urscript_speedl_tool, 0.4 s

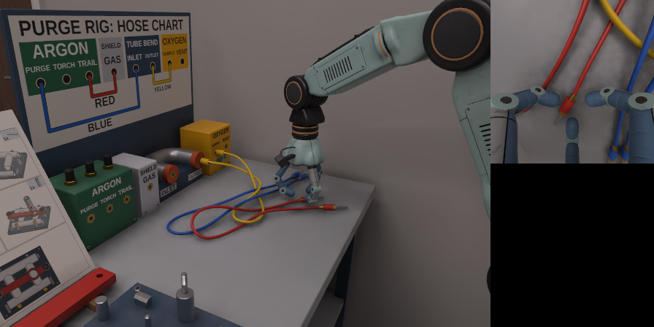R 145 405 829, 4 100 -3, -30 4 95, 38, tips 0 -27 132, 23 14 132, -23 14 133. Base. Camera 419, 1 36 93, 100 -2 0

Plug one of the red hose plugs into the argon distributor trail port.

speedl(in_tool([-0.001, 0.003, 0.024, 0.01, -0.01, 0.00]), a=5)
rq_move(187)
set_thumb([0.000, 0.000, 0.000])
set_index([0.000, 0.000, 0.000])
set_middle([0.000, 0.000, 0.000])
set_base([0.000, 0.000, 0.000])
